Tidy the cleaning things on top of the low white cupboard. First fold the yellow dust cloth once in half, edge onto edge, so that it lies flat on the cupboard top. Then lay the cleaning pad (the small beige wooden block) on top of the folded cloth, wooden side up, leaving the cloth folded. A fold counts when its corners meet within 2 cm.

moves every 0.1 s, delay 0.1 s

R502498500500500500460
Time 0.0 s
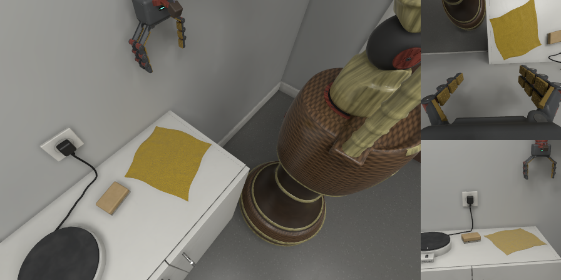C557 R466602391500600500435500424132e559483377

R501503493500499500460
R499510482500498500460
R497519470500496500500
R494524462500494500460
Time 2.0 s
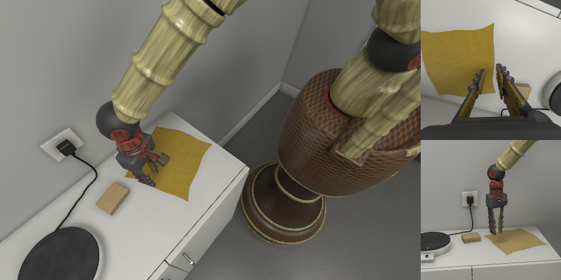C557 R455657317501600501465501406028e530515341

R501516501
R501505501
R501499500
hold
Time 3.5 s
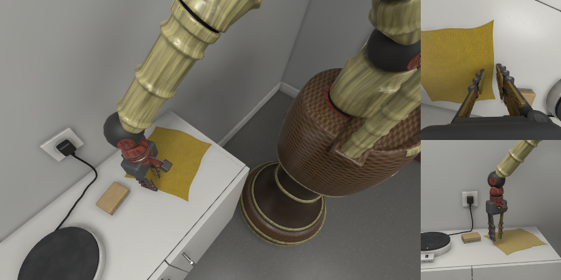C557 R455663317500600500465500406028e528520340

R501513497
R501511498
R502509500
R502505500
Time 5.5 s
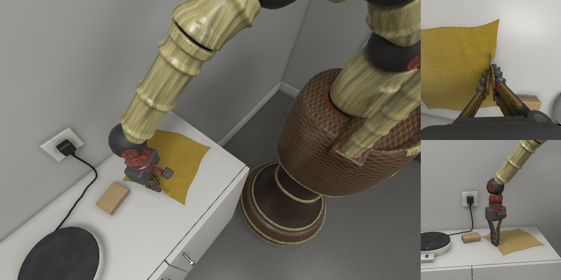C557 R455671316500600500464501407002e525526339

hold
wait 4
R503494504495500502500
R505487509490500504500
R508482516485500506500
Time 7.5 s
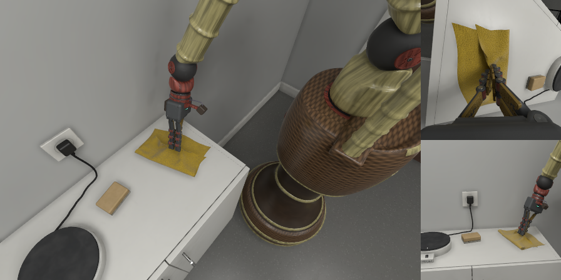C557 R470665354484588456468453418002e539515376

R509501520485500506500
R507501516488500505500
R506501512491500504500
R504499506
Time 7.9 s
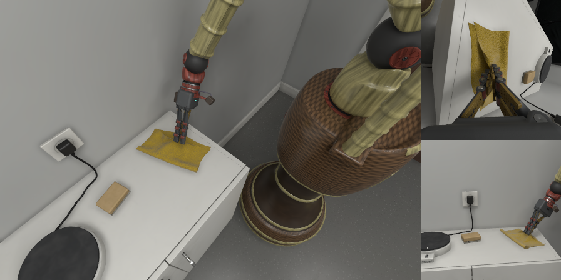C557 R473666362477576439473435429002e541523388

hold
R502498499500500500500
hold
hold
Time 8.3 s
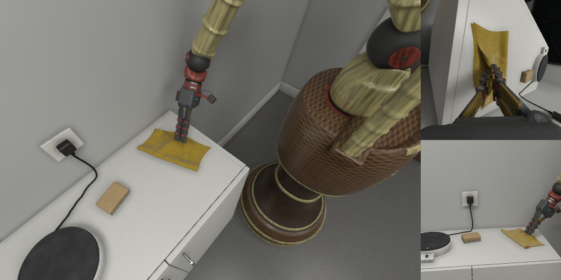C557 R474666362476574438473433430002e541524390

hold
R497499504
R493499507
R494498506
hold
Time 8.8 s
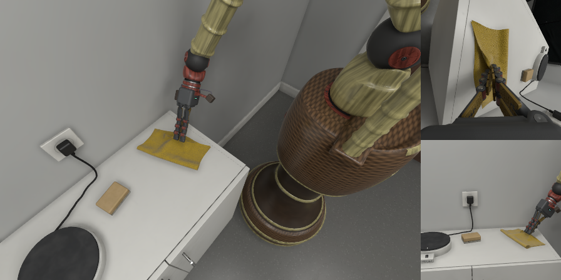C557 R472667364477574438473433430002e540525391

hold
hold
hold
hold
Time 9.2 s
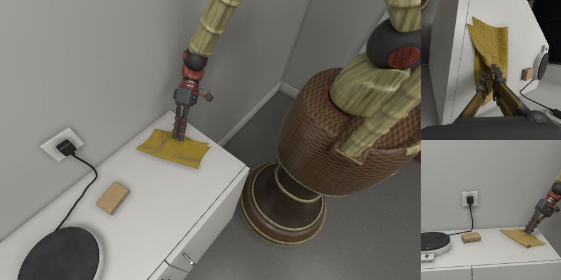C557 R472666365476574438473433430002e540525391

R505498497
R508498494
R507498495
hold
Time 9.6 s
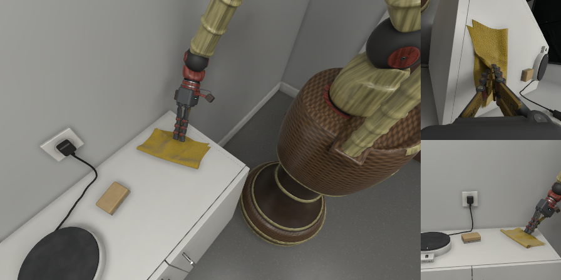C557 R473666363476574438473433430002e541525391

hold
hold
hold
hold
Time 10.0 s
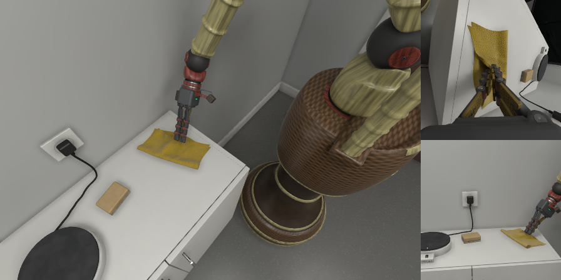C557 R473666363476574438473433430002e541525390

hold
hold
R501499500500500500512
hold
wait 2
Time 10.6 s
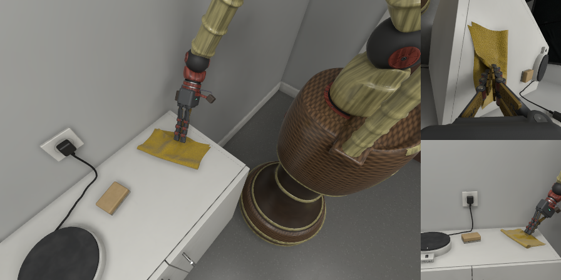C557 R473667363477575438473433430002e541525390

hold
hold
hold
hold
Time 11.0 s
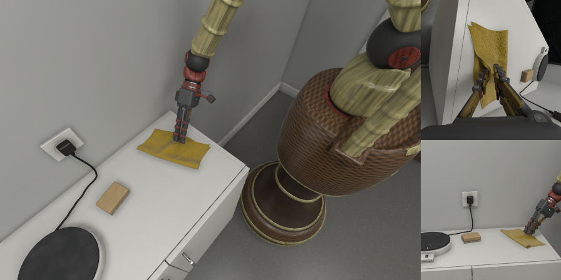C557 R473667363477575438473433430014e541525390

R502495502
R504486507
R505477511500499501540
R502474508502496501540
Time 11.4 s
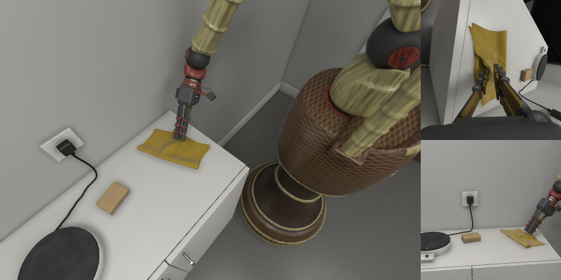C557 R474663365476575438473433430014e542523391

R495477500504492502540
R484485484508485503540
R476492470511480504540
R471495463512477504540
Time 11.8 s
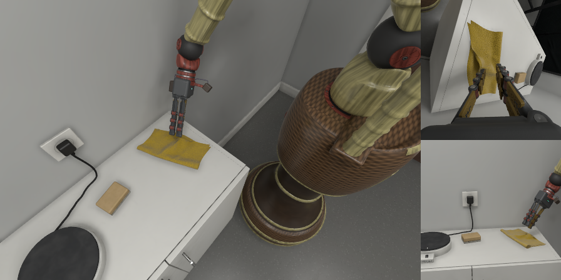C557 R470656362483579441487439422031e543517388

R470495462512477504540
R470495463513477505535
R471495463513477506500
R471494463512477506500
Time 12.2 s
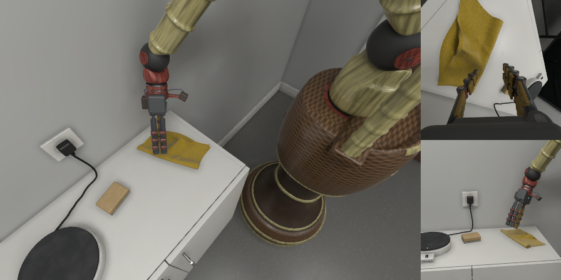C557 R457655346496588453519454413067e535519375

R470494463512477505500
R470495463512478505500
R470495463512478505500
R470495463512477506500
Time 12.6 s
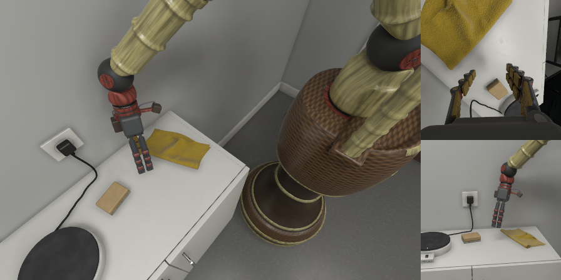C557 R444654330503595470550472418079e527524361

R470494463513477506500
R470495463513477506500
R471495464512478505500
R474498468511480505500
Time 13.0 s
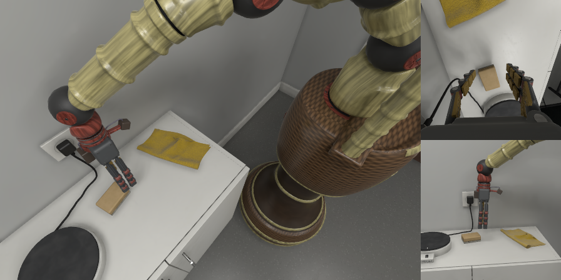C557 R430652314503599489577490437079e520533346

R479503474509484504500
R489511485505491503500
R497515495
R502510501
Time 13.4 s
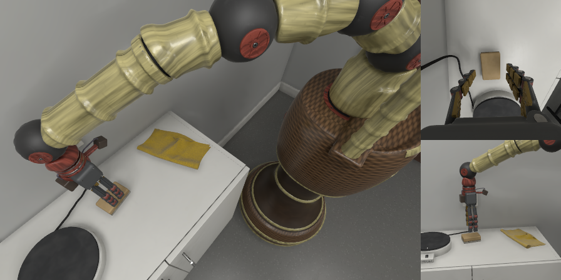C557 R422656305501600501588500452079e516545336

hold
hold
hold
hold
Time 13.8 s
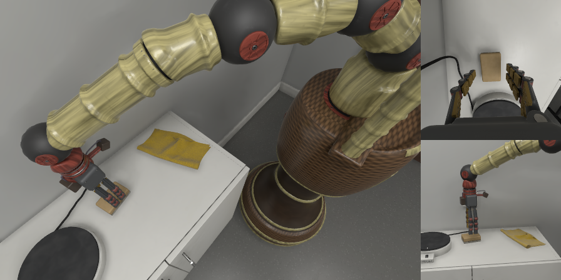C557 R423657305500600500588500452079e516547336

R501500500500500500503
R502508500
R503517501500500500460
R503522501500500500460
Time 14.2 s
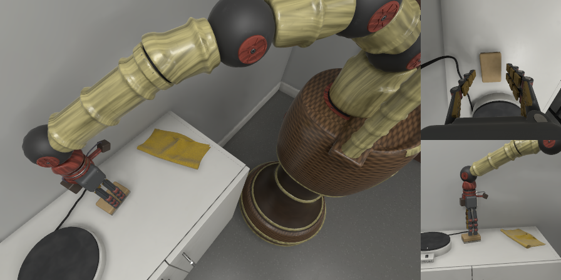C557 R423660305500600500588500452079e515548335

R502520500500500500460
R502510500499500501460
R503502500499500501460
R502496501500500501460
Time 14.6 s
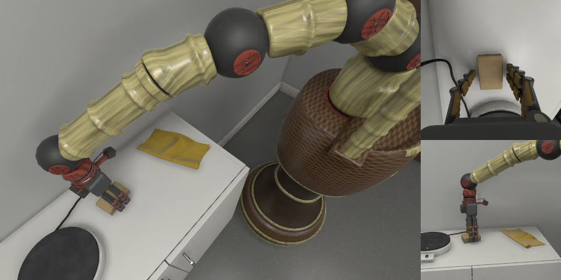C557 R423668305500600500588500452078e514553335

R502497500500500500463
hold
hold
hold
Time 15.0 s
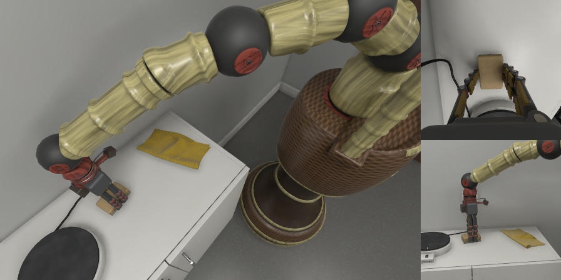C557 R423667305500600500588500452059e514553335

hold
R502485501
R503473502500501500500
R508467508500506500500
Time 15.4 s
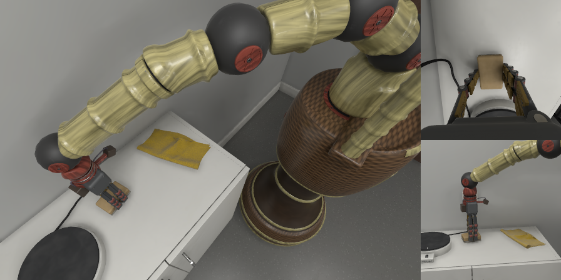C557 R423665305500600500588500452059e515552335

R517474516500512500500
R524484524500519500500
R528493528500524500500
R530499530500526499500
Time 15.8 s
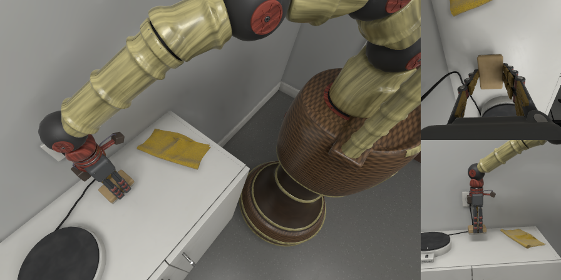C557 R430656313499600499576500435059e519538339

R530499530501526499500
R530497530501526499500
R530497530500525500500
R530497531500525500500
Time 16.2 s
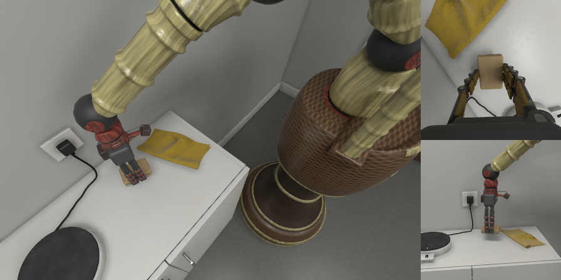C557 R442656325500600500546500411059e525527345

R530498531500526499500
R530499530501526499500
R530499530501525499500
R530498530500525500500
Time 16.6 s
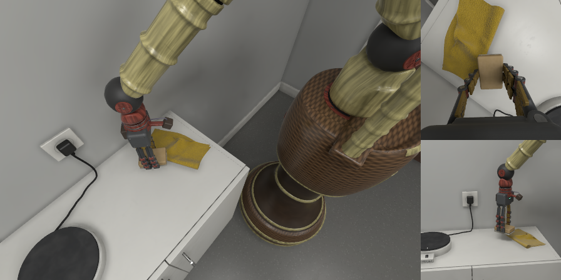C557 R454657338500600500510500400059e532519352

R529497530500526500500
R529498529500525499500
R525500525501521499500
R517506517501514500500
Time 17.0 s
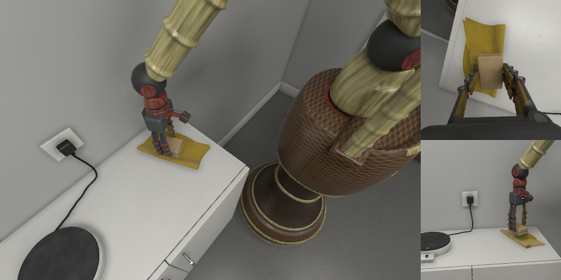C557 R466657351500600499473499404059e538512359

R509511508501507500500
R504510502
R501502500500500500500
Re499507500
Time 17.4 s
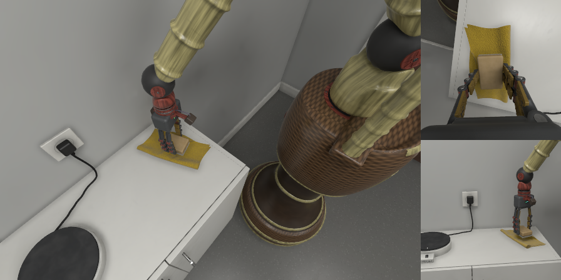C557 R469661354500600500464500407059e538513361

hold
hold
R502499500
hold
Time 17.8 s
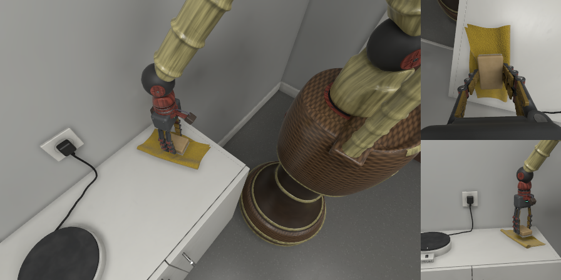C557 R469661354500600500465500406059e539513361

hold
R502499499
hold
hold
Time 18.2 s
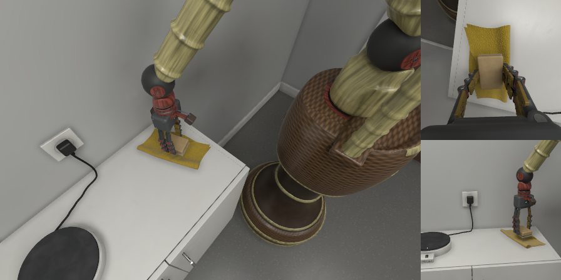C557 R469661354500600500465500406059e539513361

hold
R500504501
R500510502
R500513503
R499510502500500500516
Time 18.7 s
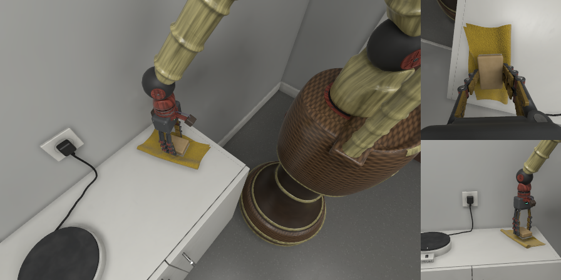C557 R469664354500600500465500406059e537515361

R500505501
R501500500
R502499500
hold
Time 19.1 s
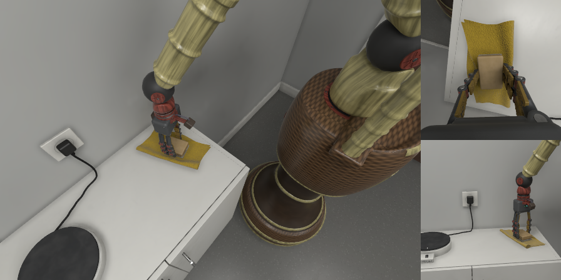C557 R468667354500600500465500406059e536517361

hold
hold
hold
hold
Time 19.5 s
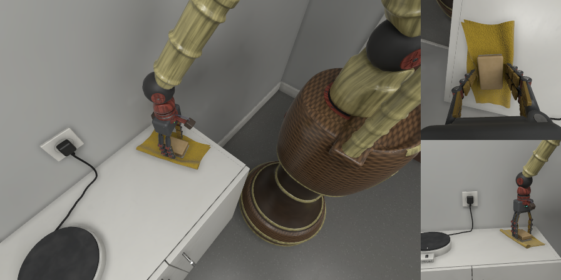C557 R468667354500600500465500406075e536517361

hold
hold
hold
R501497501
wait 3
R502484500
